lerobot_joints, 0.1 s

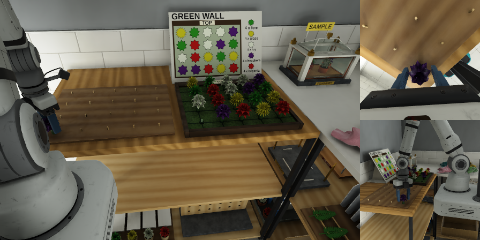R joints -19 24 141 1 15 61, 372 108 44, 0 0 -100, -68 -74 -1, 56. Torso joints 512. Base. Camera -199 -246 499, 78 -7 -62, -8 -100 2
{"j1.pos": -18.9, "j2.pos": 23.6, "j3.pos": 141.0, "j4.pos": 0.8, "j5.pos": 15.1, "j6.pos": 60.7, "grip.pos": 51, "t1.pos": 512.3, "forward.pos": 0.0, "left.pos": 0.0, "turn_left.pos": 0.0}

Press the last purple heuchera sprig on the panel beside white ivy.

{"j1.pos": -18.9, "j2.pos": 23.5, "j3.pos": 140.9, "j4.pos": 0.8, "j5.pos": 15.3, "j6.pos": 60.7, "grip.pos": 36, "t1.pos": 512.3, "forward.pos": 0.0, "left.pos": 0.0, "turn_left.pos": 0.0}
